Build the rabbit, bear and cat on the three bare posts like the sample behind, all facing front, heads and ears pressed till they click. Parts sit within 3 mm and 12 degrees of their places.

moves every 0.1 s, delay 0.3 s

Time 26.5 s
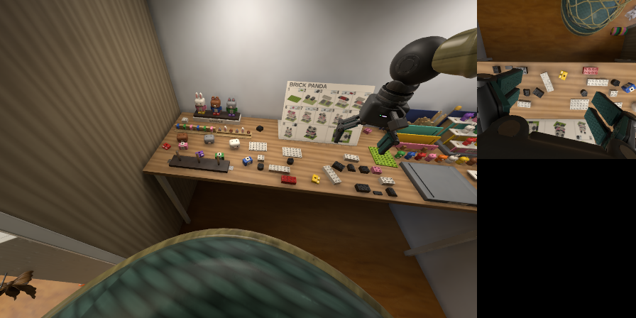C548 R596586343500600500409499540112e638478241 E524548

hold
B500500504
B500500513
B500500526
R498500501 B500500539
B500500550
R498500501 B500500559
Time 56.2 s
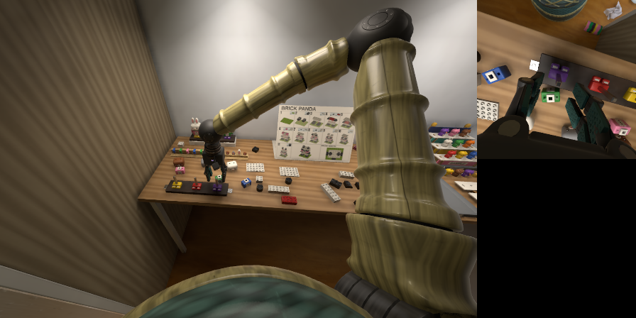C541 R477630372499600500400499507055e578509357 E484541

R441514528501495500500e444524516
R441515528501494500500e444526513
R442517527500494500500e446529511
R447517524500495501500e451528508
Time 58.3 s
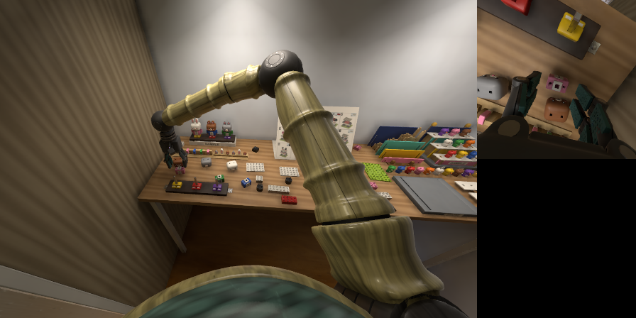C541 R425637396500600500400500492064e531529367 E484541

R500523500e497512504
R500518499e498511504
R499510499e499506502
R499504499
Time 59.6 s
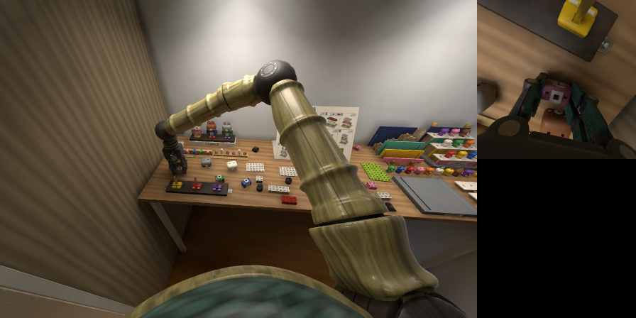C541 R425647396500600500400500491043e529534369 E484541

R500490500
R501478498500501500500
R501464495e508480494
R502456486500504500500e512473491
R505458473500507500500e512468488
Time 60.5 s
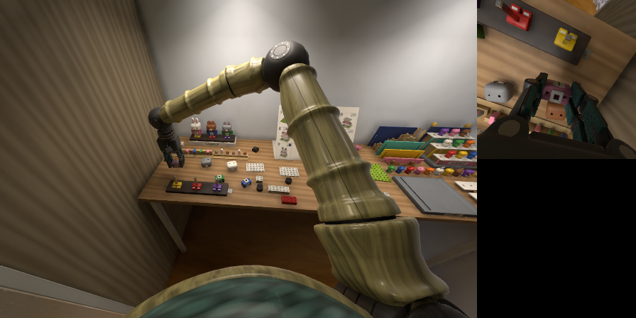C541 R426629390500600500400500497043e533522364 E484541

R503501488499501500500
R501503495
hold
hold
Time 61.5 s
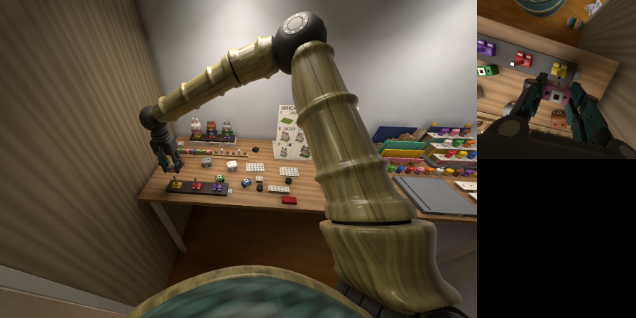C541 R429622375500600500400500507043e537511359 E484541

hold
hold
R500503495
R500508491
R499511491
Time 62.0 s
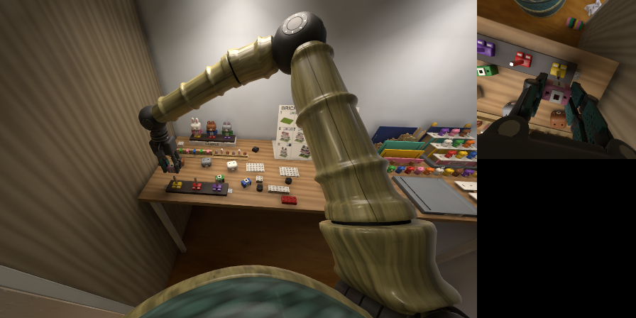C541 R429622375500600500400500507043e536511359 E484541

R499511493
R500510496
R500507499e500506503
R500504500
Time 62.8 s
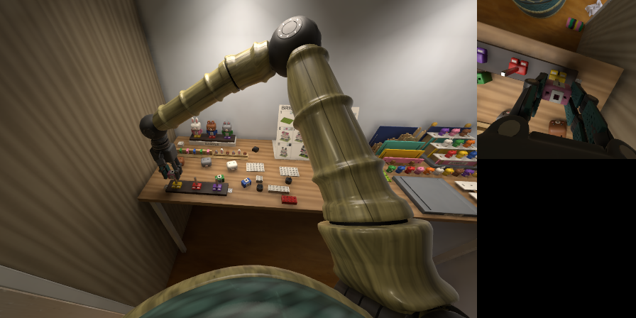C541 R429628371500600500400500507043e534513360 E484541

R500513500
R499520500
R500522500e495511505
R500518500
R500511500500500501517
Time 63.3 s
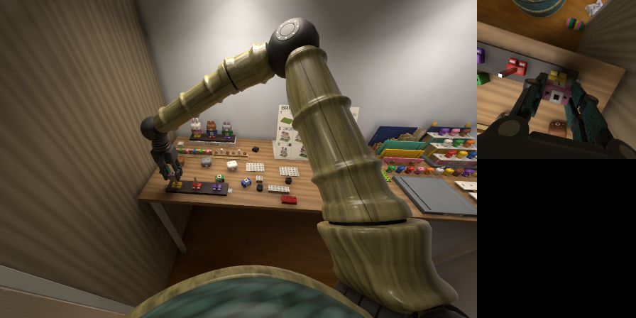C541 R429631371500600500400500507043e533514360 E484541

R500504500
hold
R500500500
R500499500
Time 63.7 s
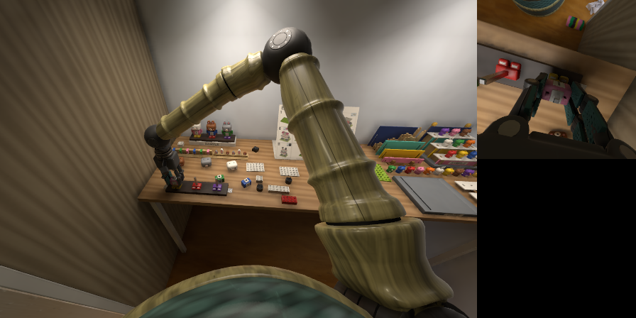C541 R429639371500600500400500507044e531518362 E484541

R500491499
R501481499
R509468500e517484495
R520461501500496500488e530482495
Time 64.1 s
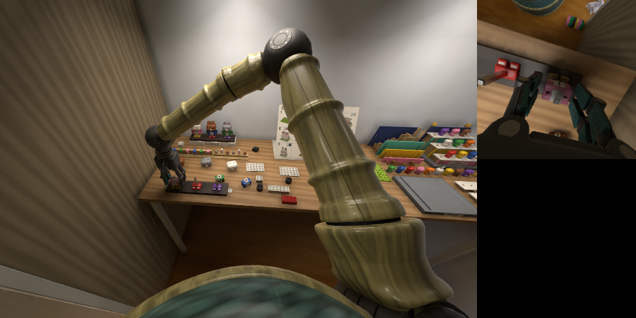C541 R429639371499600500400499507060e532518362 E484541

R537471502500483500500e545489499
R549487501500469499500e555502505
R552498502499461499500e557511508
R550502503499457499500e555515507
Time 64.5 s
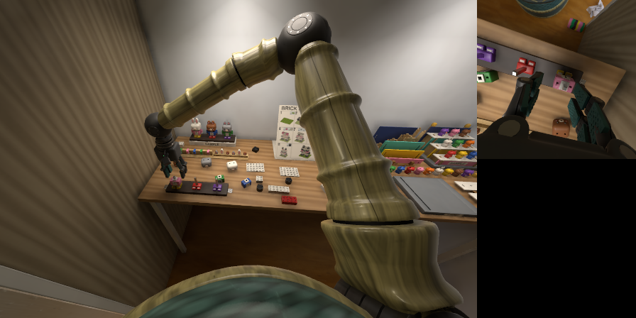C541 R435625371499600500400499501049e539512360 E484541

R549504502500455499500e554518505
R549504502500456499500e554517502
R549504502499456499500e553517499
R549504502499456499500e553518496
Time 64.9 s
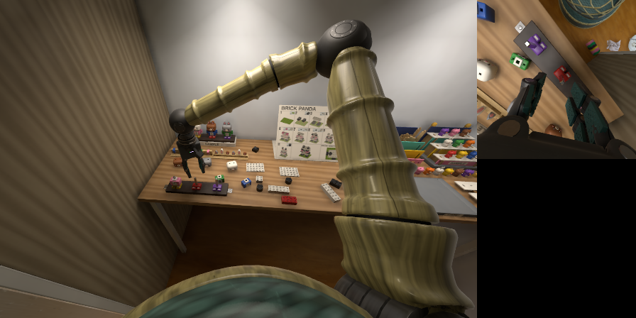C541 R457624372499600500416500445048e563514362 E484541

R548504502500456499500e552518493
R548504502500456499500e551518491
R548505502500456499500e550519489
R547508502499457499500e549520487
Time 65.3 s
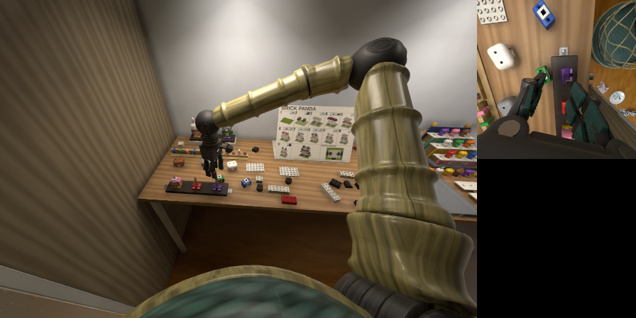C541 R478626373500600500468500405048e587522362 E484541

R547514502499461499500e547520485
R544519501500467499500e542521485
R530519501500480500500
R514517500500493500500
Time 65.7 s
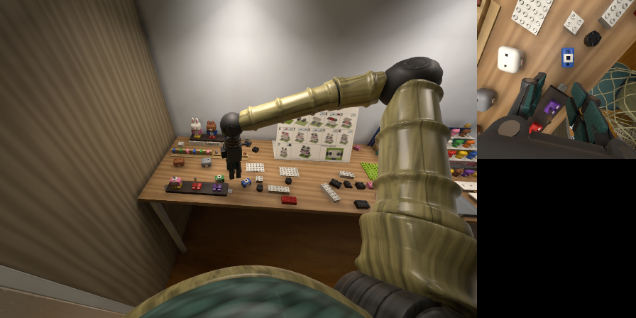C541 R499629375500600500531500405048e609531357 E484541

R504510500
R500503500500500499500
R500500500
hold
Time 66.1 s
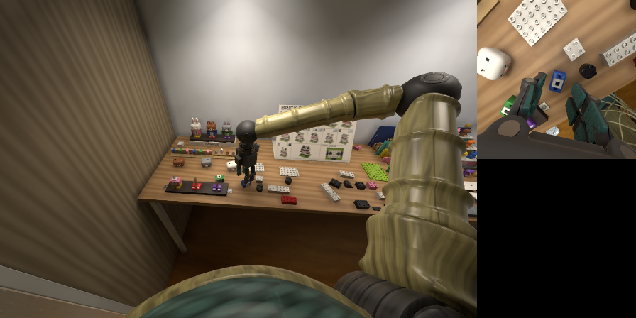C541 R510636375499600500554500416048e622538352 E484541

hold
R500505499
R499512500
R499519500
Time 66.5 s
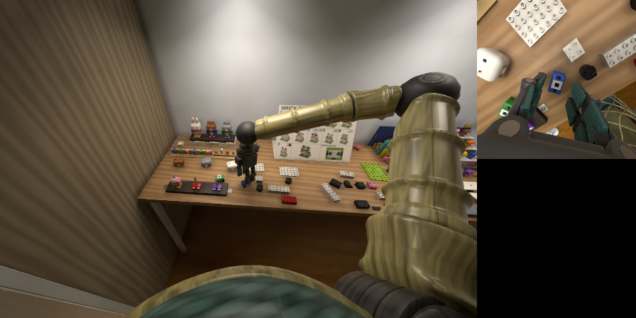C541 R511637375500600500554500416048e622538353 E484541

R499522500e497511506
R500517500
R500511500500500500467
R500504500
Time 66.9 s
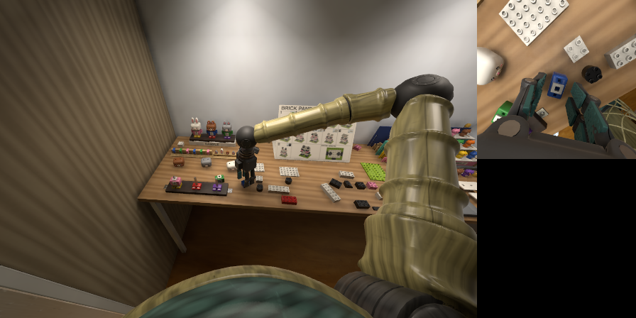C541 R510643375500600500554500416048e621540354 E484541

hold
hold
R500499499
R499493499
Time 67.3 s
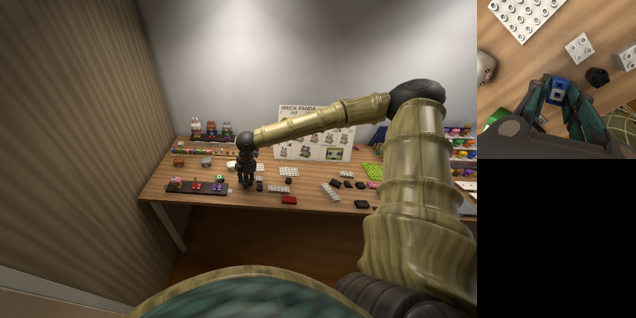C541 R511647375500600500554500416027e620542356 E484541

R498483500
R494469500e502487495
R487458499500501500500e496483496
R474457497500507500500e482477502
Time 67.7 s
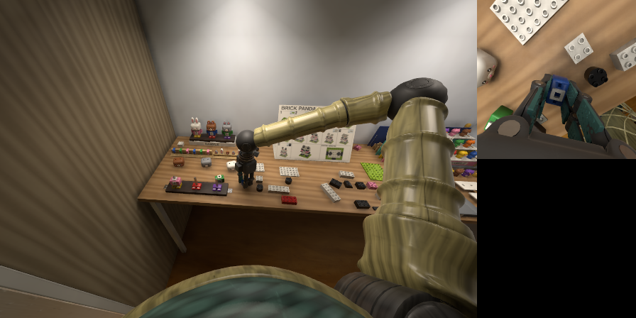C541 R510645375500600500554500416028e620542355 E484541

R461462496500512499500e467474509
R450473496500516499500e454477515
R445485496500518500500e447481517
R442493496500518501500e444484516
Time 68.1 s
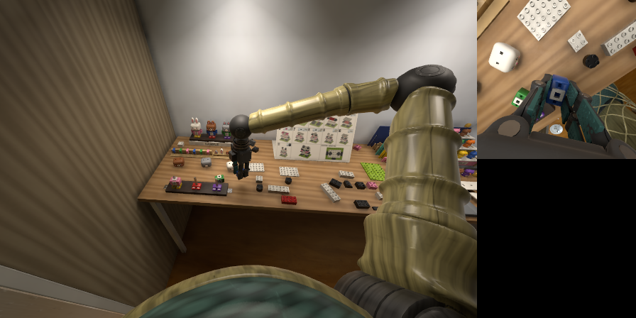C541 R502628374500600500548500412028e617535354 E484541

R442496495500518501500e443487514
R441497495501519501500e442489512
R442497495501519501500e442490509
R445499495500516501500e445492506
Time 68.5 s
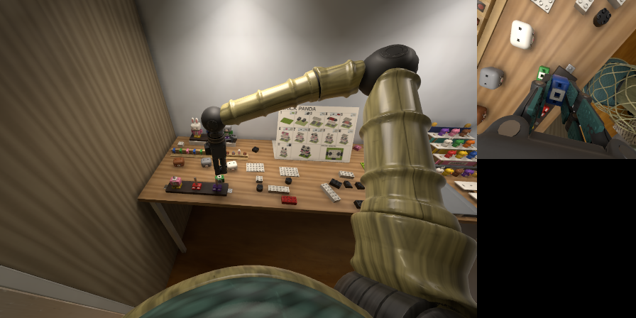C541 R479622373501600500523500403028e595525361 E484541

R450500496500513501500e450497505
R464503498e464501504
R479505499501503501500e479503502
R491504499
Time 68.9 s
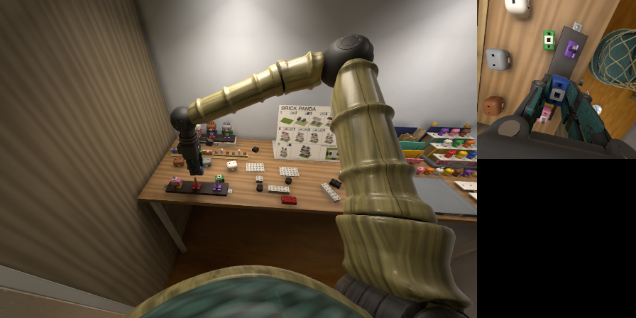C541 R454621370500600500498500400028e569521365 E484541

R498501500500500500500
hold
hold
hold
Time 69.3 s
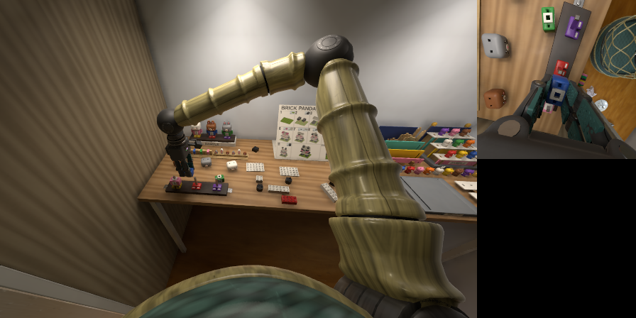C541 R446622369500600500493500400028e558521366 E484541

R501500500
hold
R502499500
hold
hold
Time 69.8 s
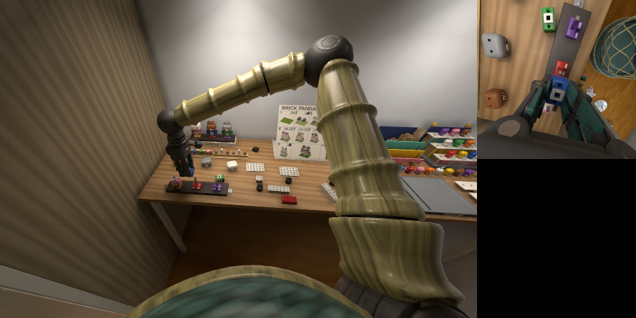C541 R446622370500600500493500400028e558521366 E484541

hold
R507502499
R514504499
R515508499500500501500
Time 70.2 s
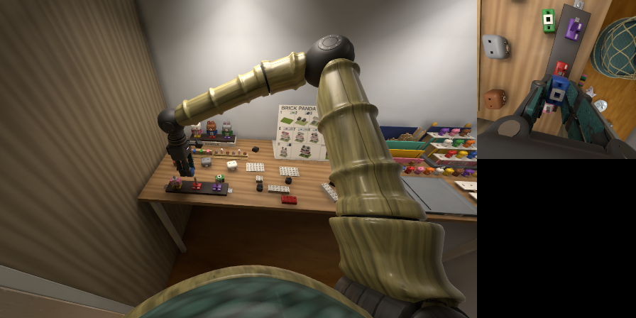C541 R447622370500600500493500400028e559521366 E484541

R510512499
R503512499e503507504
R500508499
R501504499
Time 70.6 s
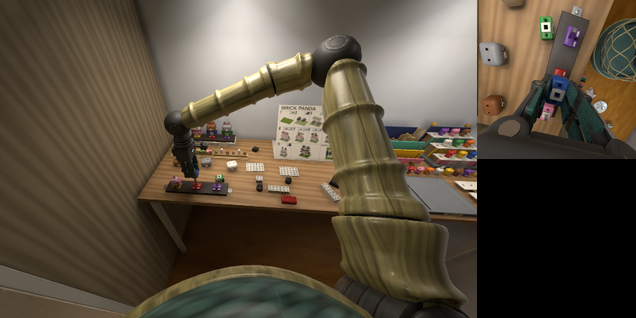C541 R451625369499600500493500400028e563521366 E484541

hold
hold
R500506500
R500513500
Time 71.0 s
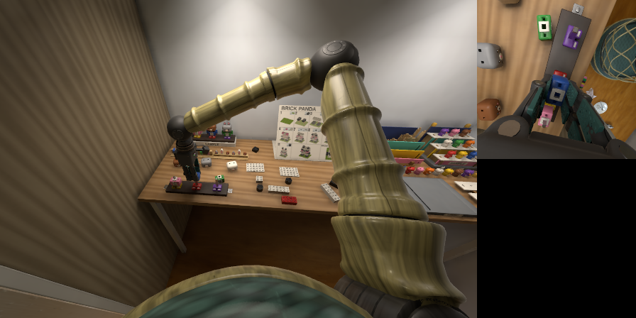C541 R452628369499600500493500400028e563524367 E484541

R500520500
R501523500e495512505
R501519500e498512505
R501511500500501500516
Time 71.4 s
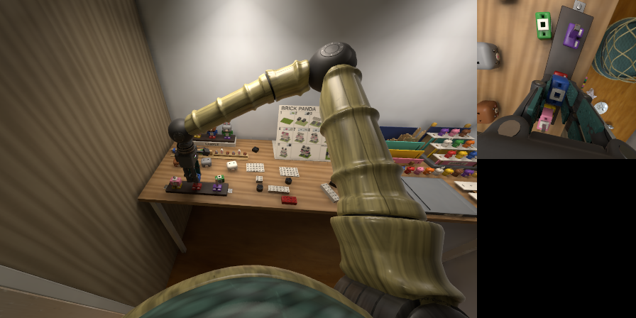C541 R452632369499600500493500400028e563525367 E484541

R501505500
hold
hold
R498498499
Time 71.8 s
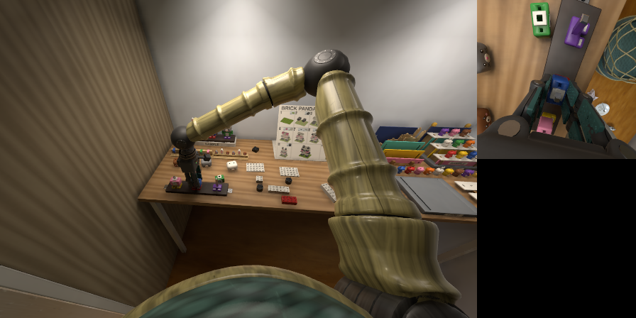C541 R452639369499600500493500400030e561528369 E484541

R498491499
R500482500
R503469501e510486493
R507461503500503500520e515483491
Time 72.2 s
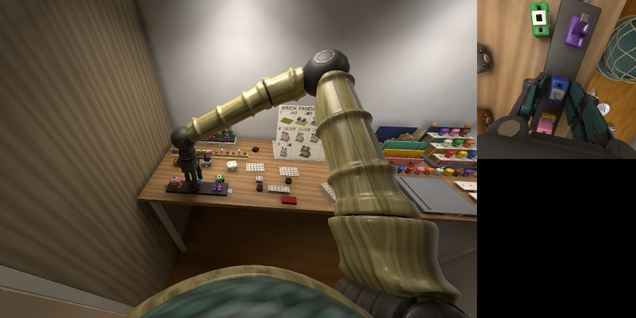C541 R452638369499600500492500400044e561529369 E484541

R515473507500517500500e518484491
R522491510500531500500e518487492
R524505512500539500500e516491493
R523509512500542500500e513493494
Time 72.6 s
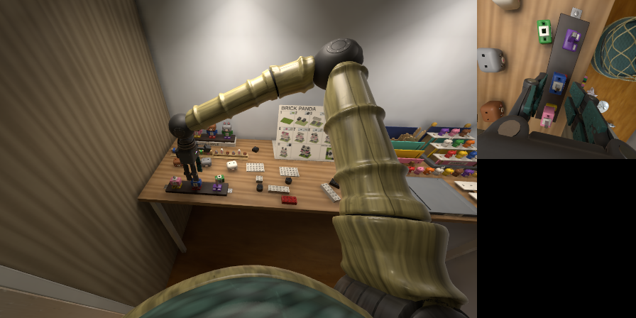C541 R454625370499600500488500401048e565523366 E484541

R523510510500542499500e511492494
R523510510500542499500e510490493
R523511510500542500500e509491493
R521512510500540500500e508492494
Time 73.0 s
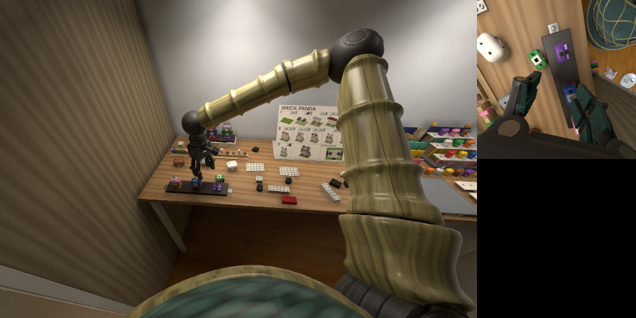C541 R463627375499600500441500419064e572518363 E484541

R517512508500529500500e505496497
R511512506500517500500e503500500
R506507503e501500500
Re500501500
